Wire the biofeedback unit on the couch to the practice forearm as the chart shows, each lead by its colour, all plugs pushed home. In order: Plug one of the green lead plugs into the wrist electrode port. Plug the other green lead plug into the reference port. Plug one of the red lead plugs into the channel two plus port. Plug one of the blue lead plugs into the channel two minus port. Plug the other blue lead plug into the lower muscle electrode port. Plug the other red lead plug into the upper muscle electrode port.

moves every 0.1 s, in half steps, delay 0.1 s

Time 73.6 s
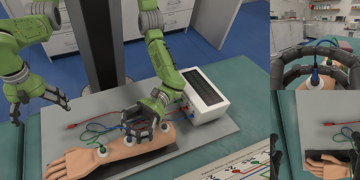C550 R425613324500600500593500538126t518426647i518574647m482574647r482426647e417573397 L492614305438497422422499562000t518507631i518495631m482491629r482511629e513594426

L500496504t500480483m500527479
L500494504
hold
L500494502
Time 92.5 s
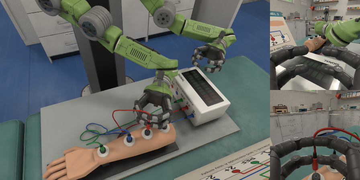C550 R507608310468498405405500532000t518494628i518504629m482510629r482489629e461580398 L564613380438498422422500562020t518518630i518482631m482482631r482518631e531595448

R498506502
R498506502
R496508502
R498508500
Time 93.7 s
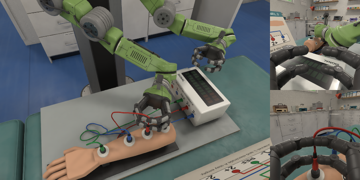C550 R507611310468497405405500532000t518494628i518504629m482510629r482489629e463580397 L564613380438498422422500562020t518518630i518482631m482482631r482518631e531595448

R498516502
R496520502
R496522502
R496524500m500473480
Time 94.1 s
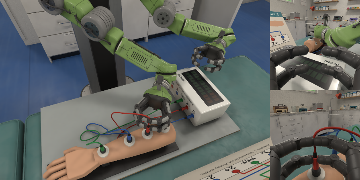C550 R507613311468497405405501532000t518494628i518504629m482510629r482490629e464580396 L564613380438498422422500562020t518518630i518482631m482482631r482518631e531595448

R496516500
hold
R494508502t500517488i500474479r500526480
R496500502
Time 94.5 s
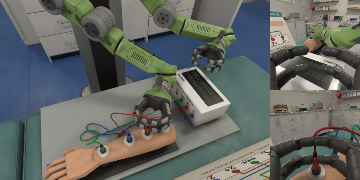C550 R507613310468498405405501532000t518494628i518504629m482510629r482490629e464580396 L564613380438498422422500562020t518518630i518482631m482482631r482518631e531595448

R496496502
R496494502
Rt500517487i500474478
hold
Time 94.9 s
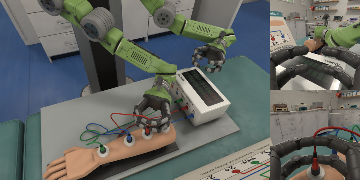C550 R507613310468498405405500532000t518495629i518504629m482510629r482489629e463580397 L564613380438498422422500562020t518518630i518482631m482482631r482518631e531595448

hold
Rt500515489i500477481m500476482r500524482
Rt500504496i500490492m500487492r500513492
Rt500492501i500507499m500502499r500498499
Rt500488503i500514502m500508502r500493502
Rt500487503i500517502m500509501r500492501
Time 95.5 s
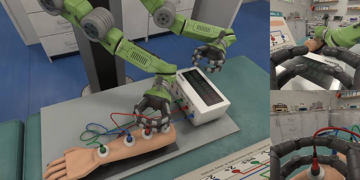C550 R507613310468498405405500532000t518491629i518506628m482511629r482488629e463580397 L564613380438498422422500562020t518518630i518482631m482482631r482518631e531595448

Rt500491501i500513502m500509502r500492502
Rt500497500i500505501m500503501r500497501
Rt500501499i500500501
R502498510i500498500m500498500r500501500
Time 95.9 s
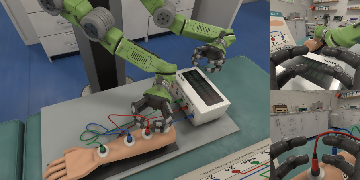C550 R507612310468498405405500532024t518480631i518520631m482520631r482481631e463580397 L564613380438498422422500562020t518518630i518482631m482482631r482518631e531595448

R507494528
R512478545504500498500
R514456551512500494500
R512430545520500493500
